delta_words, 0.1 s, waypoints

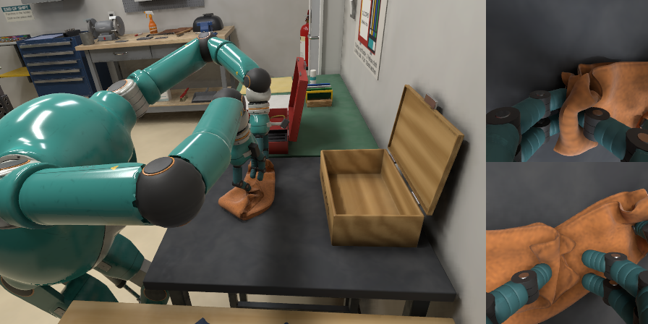R -17 456 696, 14 97 22, 55 -26 79, 26, tips 0 -22 145, 12 21 146, -12 21 147. L 12 472 798, -3 95 -30, -11 -30 -95, 0, tips 0 12 145, 12 -5 147, -12 -4 146. Base. Camera 1343, -4 50 87, 100 9 0

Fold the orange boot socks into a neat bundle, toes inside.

R right 9 up 7 away 12 tipaway 4 tipright 3 open 1t500499500i500500501m500500501 L down 2 tipaway 0t500470483i500525486m500523487 B500500500
